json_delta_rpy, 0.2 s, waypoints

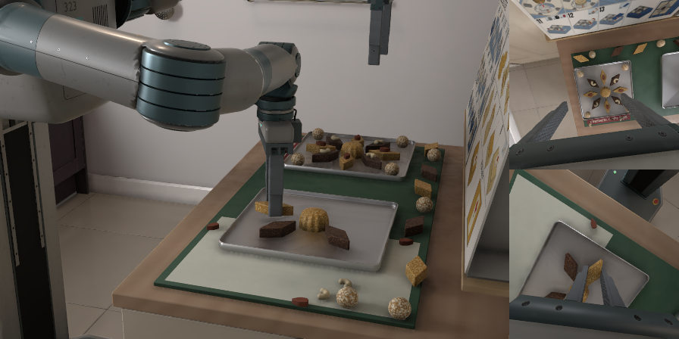R 505 -33 42, 0 0 -100, -39 92 0, 29. L 615 430 243, 0 0 -100, 0 -100 0, 128. Base. Camera 815 -1119 518, -29 90 -34, 95 31 0

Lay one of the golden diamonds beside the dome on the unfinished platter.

{"right": {"position": {"x": 2.5, "y": -0.8, "z": -11.8}, "rotation": {"roll": 0.0, "pitch": -0.3, "yaw": 0.3}, "grip": 0.21}, "left": {"position": {"x": 0.1, "y": -0.3, "z": 0.0}}}
